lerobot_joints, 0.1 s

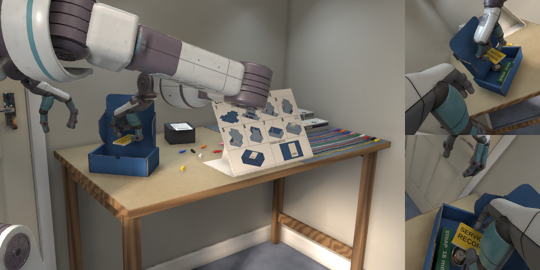R joints 75 49 -80 110 73 -47 -13, 616 -69 115, 9 1 -100, 34 94 3, 28, tips 24 26 134, 24 94 139, 9 55 80. L joints 49 58 -50 134 46 -70 34, 522 152 173, 0 0 -100, -86 51 0, 74, tips 21 -11 153, 30 -105 155, 6 -106 155. Torso joints 540. Base. Camera -807 -721 557, 93 24 -26, 25 -97 1
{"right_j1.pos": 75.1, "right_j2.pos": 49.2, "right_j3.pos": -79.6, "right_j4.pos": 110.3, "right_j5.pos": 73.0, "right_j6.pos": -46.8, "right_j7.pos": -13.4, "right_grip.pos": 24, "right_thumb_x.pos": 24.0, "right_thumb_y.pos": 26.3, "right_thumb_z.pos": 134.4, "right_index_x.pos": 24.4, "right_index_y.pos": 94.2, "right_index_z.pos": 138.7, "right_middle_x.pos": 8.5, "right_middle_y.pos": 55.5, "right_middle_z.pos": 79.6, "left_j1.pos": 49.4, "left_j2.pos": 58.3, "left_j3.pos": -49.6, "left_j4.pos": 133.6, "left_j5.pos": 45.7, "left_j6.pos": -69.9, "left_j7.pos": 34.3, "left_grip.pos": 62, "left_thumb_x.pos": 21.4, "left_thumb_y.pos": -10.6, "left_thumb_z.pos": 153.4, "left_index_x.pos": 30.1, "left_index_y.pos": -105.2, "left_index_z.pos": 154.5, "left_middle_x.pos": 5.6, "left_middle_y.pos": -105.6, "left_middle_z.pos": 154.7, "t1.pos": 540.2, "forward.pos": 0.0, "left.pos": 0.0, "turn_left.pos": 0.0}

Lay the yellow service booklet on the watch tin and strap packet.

{"right_j1.pos": 72.0, "right_j2.pos": 48.9, "right_j3.pos": -79.4, "right_j4.pos": 109.7, "right_j5.pos": 65.6, "right_j6.pos": -44.8, "right_j7.pos": -4.7, "right_grip.pos": 11, "right_thumb_x.pos": 24.4, "right_thumb_y.pos": 36.0, "right_thumb_z.pos": 132.0, "right_index_x.pos": 25.7, "right_index_y.pos": 84.0, "right_index_z.pos": 135.6, "right_middle_x.pos": 8.5, "right_middle_y.pos": 55.5, "right_middle_z.pos": 79.5, "left_j1.pos": 49.5, "left_j2.pos": 58.3, "left_j3.pos": -49.6, "left_j4.pos": 133.6, "left_j5.pos": 45.7, "left_j6.pos": -69.9, "left_j7.pos": 34.3, "left_grip.pos": 63, "left_thumb_x.pos": 21.5, "left_thumb_y.pos": -10.6, "left_thumb_z.pos": 153.4, "left_index_x.pos": 30.0, "left_index_y.pos": -105.0, "left_index_z.pos": 154.5, "left_middle_x.pos": 5.6, "left_middle_y.pos": -105.9, "left_middle_z.pos": 154.2, "t1.pos": 540.1, "forward.pos": -0.1, "left.pos": 0.0, "turn_left.pos": 0.0}
